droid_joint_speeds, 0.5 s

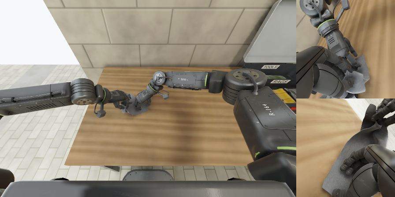R joints 83 21 -106 81 -56 49 112, 475 26 27, 0 2 -100, -35 94 2, 33, tips 12 16 104, 20 62 105, 5 62 105, -8 34 55, -18 33 50. L joints 86 63 -98 133 63 -46 27, 416 118 114, 3 -4 -100, -62 78 -5, 0, tips 15 -37 102, 21 -49 105, 4 -48 104, -8 -36 47, -18 -35 43. Torso joints 705. Base. Head 0 52. Camera 129 1 548, 61 0 -79, 0 -100 0

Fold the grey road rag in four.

[-0.03, -0.01, -0.01, -0.02, -0.01, -0.02, -0.01, 0.59, 0.000, 0.000, 0.000, 0.000, 0.000, 0.000, 0.000, 0.000, 0.000, 0.000, 0.000, 0.000, 0.000, 0.000, 0.000, 0.00, 0.00, 0.00, 0.00, 0.00, 0.00, 0.00, 1.00, 0.000, 0.000, 0.000, 0.000, 0.000, 0.000, 0.000, 0.000, 0.000, 0.000, 0.000, 0.000, 0.000, 0.000, 0.000, 0.000, 0.000, 0.000, 0.000, 0.00, 0.00]
